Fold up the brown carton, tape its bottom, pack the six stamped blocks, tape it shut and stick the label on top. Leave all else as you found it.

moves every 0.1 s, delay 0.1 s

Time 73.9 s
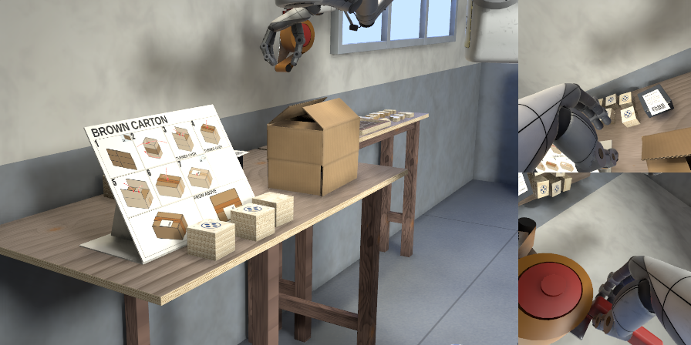C513 R531489778433509574426500433016t516533634i526565635m506565635r489563632e648441795 L521522696498600500598502481039t514477634i524422636m507421635r489421631e525476603

Rt499529489
Rt499529489r500493497
Rt499529489
Rt499529489
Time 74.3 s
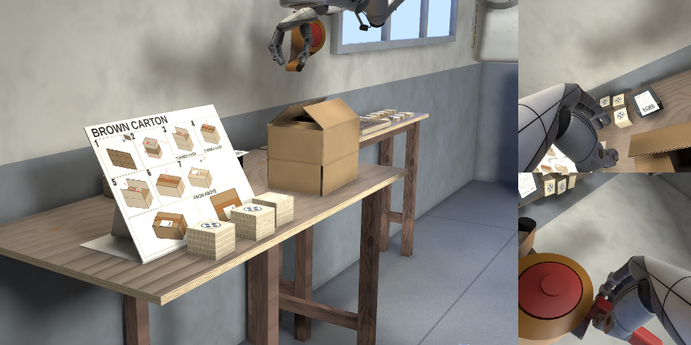C513 R536489781436509576424500435016t516533634i526565635m506565635r489564632e655441796 L524523700498600500598502479039t514477634i524422636m507421635r489421631e526476607

Rt499529489r500494498
Rt499529489
Rt499529489i497486494
Rt499529489
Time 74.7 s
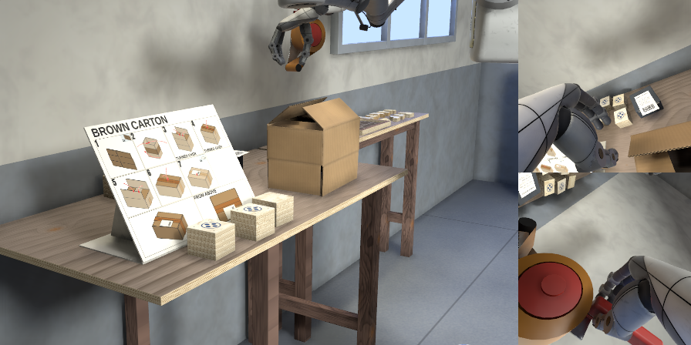C513 R537489781436509576424500435016t516533634i526565635m506565635r489564632e656441796 L525522700498600501598502479039t514477634i524422636m507421635r489421631e526476607

Rt499529489
Rt499529489i498485494
R503499497t499528489 L502499498t500502501i500498500m500499500r500498500
R507504495501499500500t499528489 L504504498500503500500t499506501i500494500m500495500r500494500
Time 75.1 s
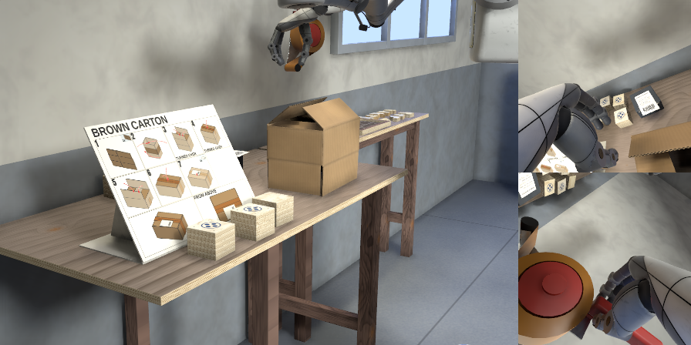C513 R536489781436509576424500435016t516533634i525566635m506565635r489563632e655441796 L524523699498600501598502479039t514477634i524422636m507421635r489421631e526476607

R512511491501497500500t499529490 L505510498500507500500t499509500i500491500m500492500r500491500
R519521486502495500500t499529490 L507518497500511500500t498510500i500490500m500490500r500490500
R524529482503494500500t499529490 L509524495500514500500t498511500i500490500m500489500r500489500
R527534480503493500500t499529489 L510527495500516500500t498511500i500489500m500489500r500489500
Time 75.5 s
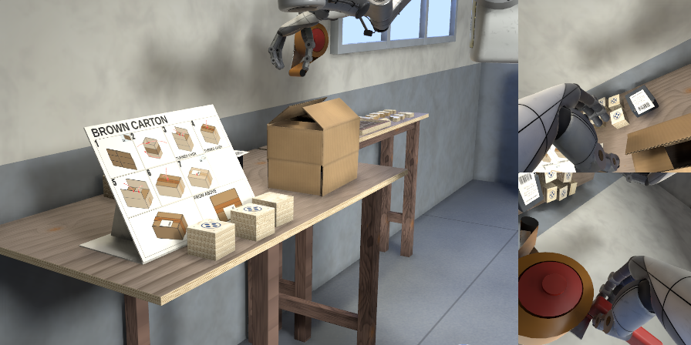C513 R541495778433508573426501432016t516533634i525566635m506565635r489563632e657444796 L526527699498600500595502470056t513485634i525413636m507413636r489412632e526478605

R528534479503493500500t499529489 L509526496501516500500t498511500i500489500m500489500r500489500
R528534479503493499500t499529489 L508521496501513499500t498510500i500489500m500489500r500490500
R527534479503493499500t499529489 L506514497500509499500t498510500i500490500m500489500r500490500e500505491
R527535479503493500500t499529489 L503507498t499507499r500493500
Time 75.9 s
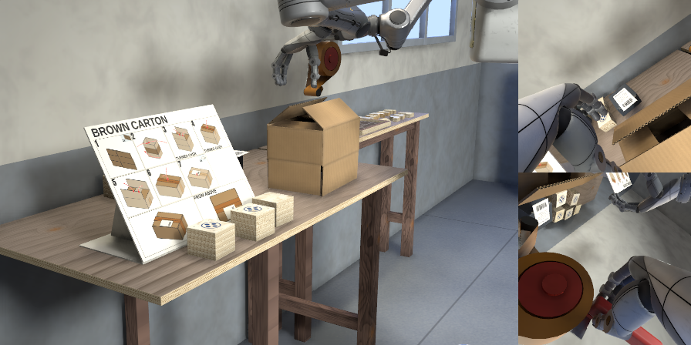C513 R552509770425505566434503425016t516533634i525566635m506565635r489563632e659450798 L530538698498600501586502450085t510499634i525398636m507398636r489398632e527485599

R528535480503493500500t499529489e503526504
R528535480503493500500t498529489 L501499498501500500500
R527533481503493500500t498529489
R521526483503494499500t498529489 L501499498
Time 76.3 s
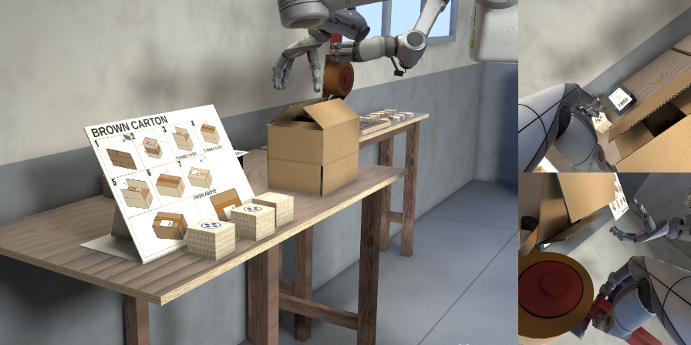C513 R563524761419502559442506419016t516533634i525566635m506565635r489563632e660460799 L530540698498600501584502446098t509506634i525392636m507391636r489391632e527485598

R514517488502496499500t498529489 L500499498500500500500
R507508493t498529489r500493497
R503502497t498528489
Rt498529489 L501499499
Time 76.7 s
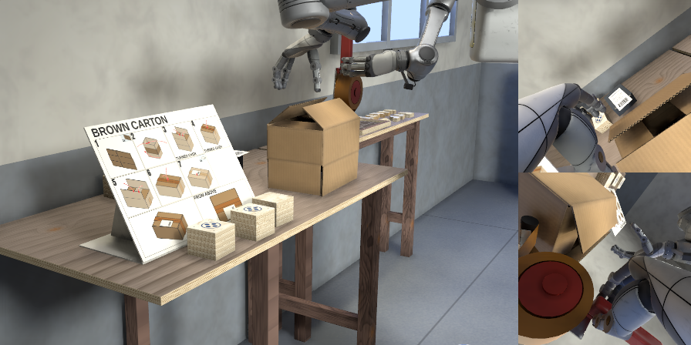C513 R570533757416501554447508416016t516533634i525566635m506565635r489563632e659466800 L530540698498600501584502446099t509506634i525392636m507391636r489391632e527485597

Rt498529489r500494498
Rt498529489
Rt498529489
Rt498529489
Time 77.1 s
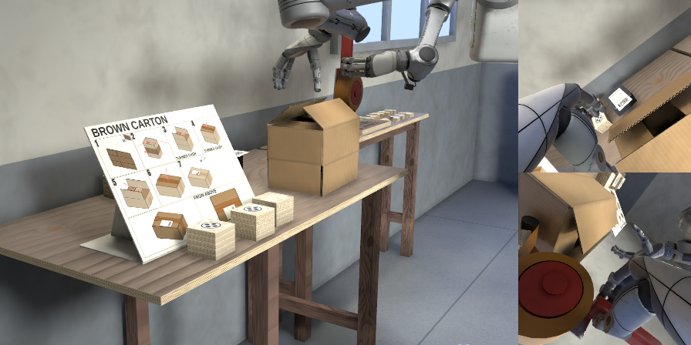C513 R570533757416501554447508416016t516533634i525566635m506565635r488563632e659466800 L530540698498600501584502446099t509506634i525392636m507391636r489391632e527485598

R500499499t498529489
Rt498528489
Rt498528489
Rt498529489
Rt498528489
R500498499501500500500t498528489 L503500503500499500500t501496501i500502500m499503500r500502500
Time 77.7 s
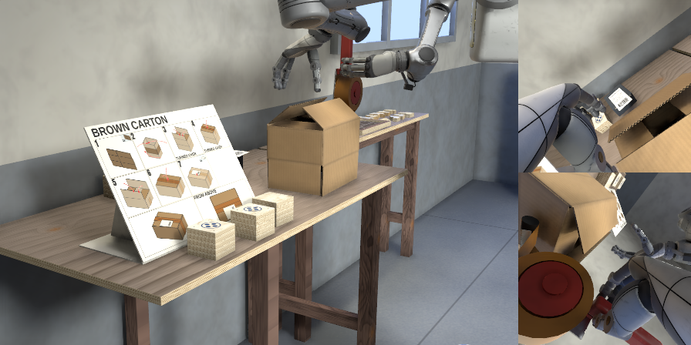C513 R569533757416501554447508416016t516533634i525566635m506565635r488563632e659466800 L530540698498600501584502446099t509506634i525392636m507391636r489391632e527485598

R500498500501499500500t498528489 L507503511500498500500t501492501i500506500m499506500r500506500
R498498501t497528489 L508509513500497500500t502490500i500509499m500509499r500509500
R497498502501498499500t497528490 L504517507t502491500i500510500m500510500r500510500
R497498502502498499500t497528490 L502521500t501492500i500509500m500511500r500510500
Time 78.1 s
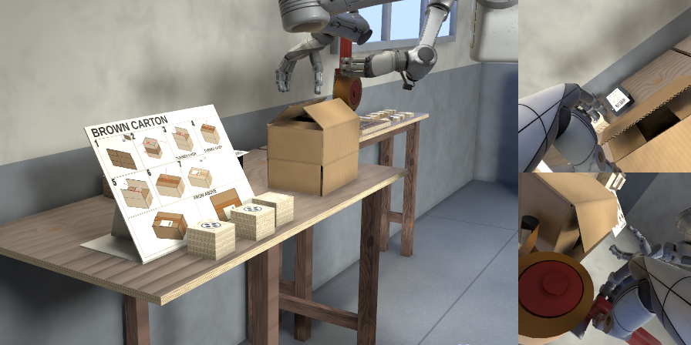C513 R569533757415501553448509415016t516533634i525566635m506565635r488563632e659466800 L532543703499600501586501449081t511497634i525400635m506399635r489399632e527487603

R498498500t497528490 L500519497t501491500i500510500m500511500r500510500
R499498499t497529490 L501515497t502490500i500510500m500511500r500511500e502508500
Rt497529490 L501511498t501491500i500504500m500505500r500504500
Rt497529489 L501509499t500498500i500504500m500505500r500504500
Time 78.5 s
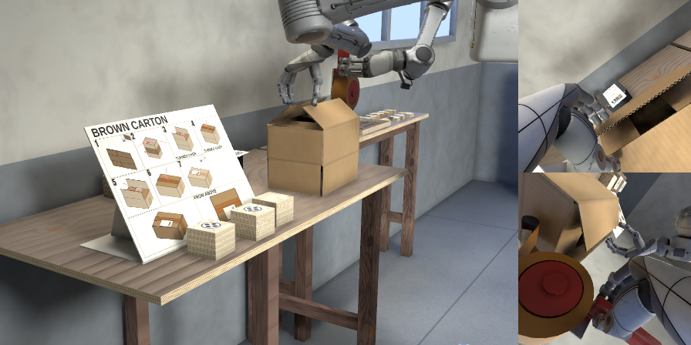C513 R568533758414501551449510415016t516532634i525566635m506565635r488563632e659465800 L532551702499600501586501449057t513486634i524413636m506413635r489412632e529493603

R501498499t497529489 L501508499t500498500i500503500r500503500
Rt497529489 L501508499i500502500m500501500r500506500
Rt497529489 L501509498t500494499i500503499
Rt497529489 L501510498t500495499m500500499
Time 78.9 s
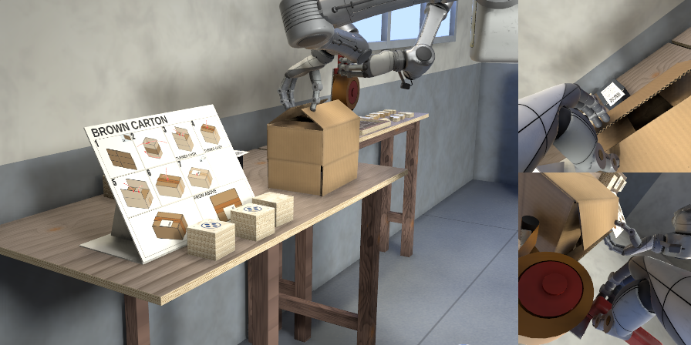C513 R568533758414501551449510415016t516533634i525566635m506565635r488563632e659464800 L532554703499600501586502449052t513483634i524415636m506415635r489417632e529495603

Rt497529489 L500510498t500494499i500504499m500504499r500504500
Rt497529489 L500511498t500495500i500503500
Rt497528489 L501512498t500495500m500502501r500497500
Rt497528489 L501512498t500496500
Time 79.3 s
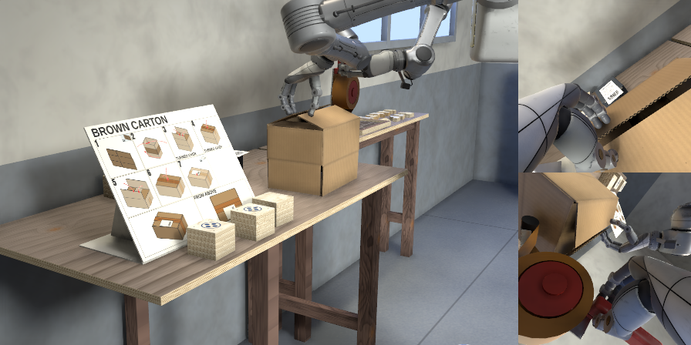C513 R568533758414501551449510415016t516533634i525566635m506565635r488563632e659464800 L532558702498600501586502449041t514477633i524420635m506419634r489421632e530498603

Rt497528489 L501512498t499500500
Rt497528489 L501512499t499503500i500498500m500498500e501504502
Rt496528490 L501511499m500497501
Rt496528490 L501509499t499505501i500496501
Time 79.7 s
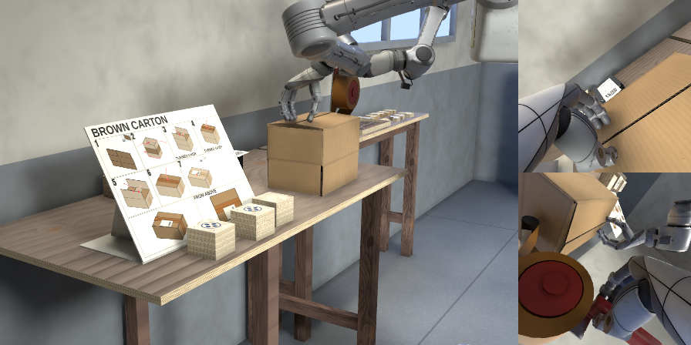C513 R568533758414501551449510415016t516533634i525566635m506565635r488563632e659465800 L532563702498600501586502449038t515474633i524422634m506419634r489416632e531500603

Rt496528490 L501508498t499505501
Rt496528490 Lt499506501
Rt496528489 L501506498
Rt496529489 L501506498
Rt496528490
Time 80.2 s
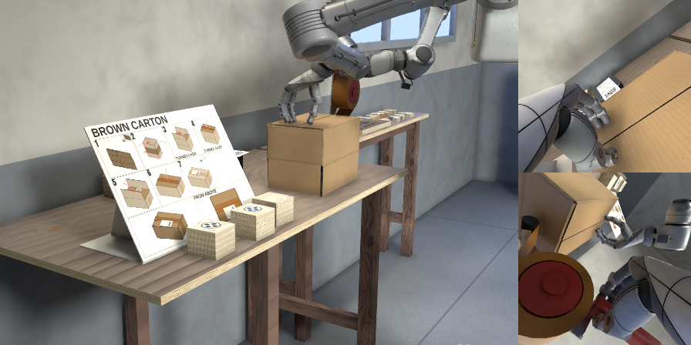C513 R568533758414501551449510415016t516532634i525566635m506564635r488563632e659465800 L532564703498600501586502449039t514475633i524420635m506418635r489416632e531500603

Rt496528490r501493497
R498498496500499500500t496528490e493499499
R495497491498499501500t496528490 L501507498
R492497487495500503500t496529489r500494498 L501508498t499507501
R492498486491501506500t496529489 Li501497500
